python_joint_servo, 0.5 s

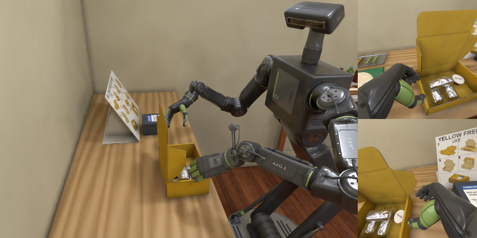R joints 15 26 -3 112 49 -70 46, 510 -174 954, 11 73 -67, 98 -20 -6, 62, tips 15 8 124, 21 85 126, 4 85 125, -12 86 121, -27 88 109. L joints 47 64 -65 122 39 -42 84, 468 159 942, 10 -56 -82, -99 -9 -5, 39, tips 15 -20 124, 21 -74 125, 4 -74 125, -12 -74 121, -27 -77 110. Torso joints 453. Base. Camera 686 914 1565, -15 -87 -47, -99 16 2
right.servo_j([0.253, 0.449, -0.045, 1.947, 0.852, -1.223, 0.797])
right.gripper.move(0.062)
right.move_thumb(0.015, 0.008, 0.124)
right.move_index(0.021, 0.085, 0.126)
right.move_middle(0.004, 0.085, 0.125)
right.move_ring(-0.012, 0.086, 0.121)
right.move_little(-0.027, 0.088, 0.109)
left.servo_j([0.817, 1.118, -1.128, 2.132, 0.677, -0.741, 1.468])
left.gripper.move(0.039)
left.move_thumb(0.015, -0.020, 0.124)
left.move_index(0.021, -0.074, 0.125)
left.move_middle(0.004, -0.074, 0.125)
left.move_ring(-0.012, -0.074, 0.121)
left.move_little(-0.027, -0.077, 0.110)
torso.move(0.453)
base.move(0.000, 0.000, 0.000)

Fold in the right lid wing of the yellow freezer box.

right.servo_j([0.392, 0.404, 0.063, 1.591, 1.033, -1.152, 0.782])
right.move_ring(-0.013, 0.085, 0.122)
left.servo_j([0.899, 0.821, -1.267, 2.226, 0.401, -1.173, 1.392])
